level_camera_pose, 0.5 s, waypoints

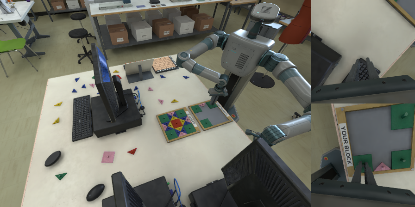R 490 932 799, 0 100 1, -100 0 -7, 11. L 565 869 330, 0 100 0, 43 0 90, 26. Base. Camera 959, 0 76 65, 100 0 0
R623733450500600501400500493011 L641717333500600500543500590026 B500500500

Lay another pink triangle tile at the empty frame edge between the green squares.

R622732450500600500400500493026 L641717333500600500544500590026
